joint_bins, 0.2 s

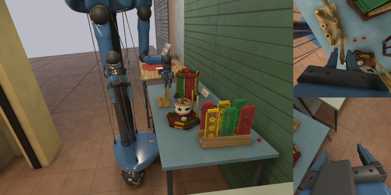R joints 31 -6 129 0 -92 -24, 424 -426 1097, 44 -27 -85, -18 -96 22, 94. L joints -16 -16 117 0 -100 -62, 322 144 947, 0 0 -100, 98 20 0, 28. Torso joints 845. Base. Camera 1017 -905 1447, -60 68 -42, 77 63 -9

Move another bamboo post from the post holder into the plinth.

128 128 128 128 128 128 255 128 127 119 128 138 128 76 128 128 128 128
